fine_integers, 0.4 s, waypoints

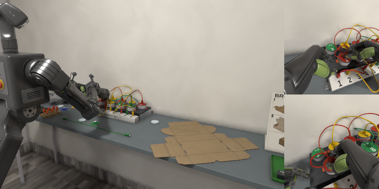R 648 11 908, 43 60 -68, 81 -59 -1, 10, tips 15 29 124, 15 64 125, 6 44 74, -10 40 66, -22 41 58. L 608 99 911, 2 -68 -73, -100 -1 -1, 9, tips 15 -29 125, 15 -64 126, 6 -44 74, -10 -40 66, -21 -39 59. Base. Camera -522 -1027 1339, 83 49 -26, 51 -86 0
64777,1108,90769,-23005,-11675,-10071,976,1498,2928,12414,1520,6416,12505,646,4392,7395,-1005,4037,6612,-2189,4053,5808,60845,9928,91061,17946,-17864,7165,929,1548,-2944,12464,1513,-6390,12562,587,-4355,7404,-1017,-4004,6599,-2107,-3914,5916,0,0,0

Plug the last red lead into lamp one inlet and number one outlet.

64783,1186,90066,-22996,-11682,-10075,927,1495,2878,12444,1534,6372,12504,637,4399,7379,-1010,4045,6577,-2099,3882,5960,64432,8656,91312,17943,-17887,7135,948,1534,-2961,12463,1496,-6371,12559,572,-4364,7423,-1021,-4005,6603,-2149,-3914,5839,6,-21,2
